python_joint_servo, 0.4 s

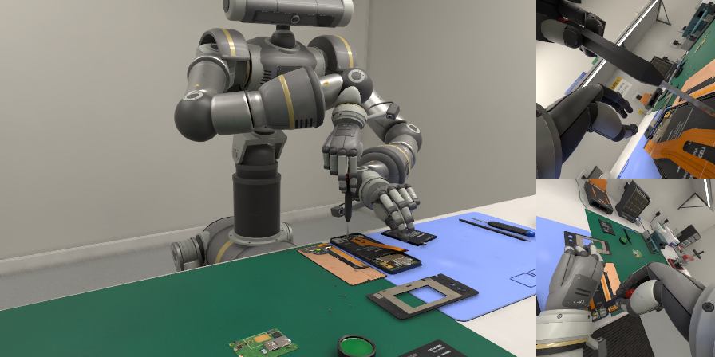R joints 92 31 -69 104 35 -115 104, 673 -139 112, 1 0 -100, 66 -75 1, 3, tips 13 31 104, 21 46 105, 5 47 105, -9 36 47, -18 35 43. L joints 79 11 -82 77 -42 -46 83, 780 -107 56, 82 -10 -57, -48 43 -76, 19, tips 13 -24 104, 20 -55 105, 6 -55 105, -8 -34 56, -18 -32 50. Torso joints 164. Camera 1250 -619 298, -86 46 -23, 48 88 0
right.servo_j([1.609, 0.541, -1.206, 1.814, 0.618, -2.013, 1.807])
right.gripper.move(0.003)
right.move_thumb(0.013, 0.031, 0.104)
right.move_index(0.021, 0.046, 0.105)
right.move_middle(0.005, 0.047, 0.105)
right.move_ring(-0.009, 0.036, 0.047)
right.move_little(-0.018, 0.035, 0.043)
left.servo_j([1.378, 0.187, -1.429, 1.335, -0.733, -0.811, 1.448])
left.gripper.move(0.019)
left.move_thumb(0.013, -0.024, 0.104)
left.move_index(0.020, -0.055, 0.105)
left.move_middle(0.006, -0.055, 0.105)
left.move_ring(-0.008, -0.034, 0.056)
left.move_little(-0.018, -0.032, 0.050)
torso.move(0.164)

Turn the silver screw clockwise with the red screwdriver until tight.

right.servo_j([1.656, 0.577, -1.265, 1.838, 0.664, -1.940, 1.780])
right.gripper.move(0.000)
right.move_thumb(0.015, 0.040, 0.101)
right.move_index(0.019, 0.040, 0.103)
right.move_middle(0.005, 0.042, 0.103)
left.servo_j([1.378, 0.187, -1.429, 1.334, -0.733, -0.811, 1.449])
left.move_thumb(0.013, -0.023, 0.104)
left.move_index(0.021, -0.055, 0.105)
left.move_ring(-0.008, -0.034, 0.055)
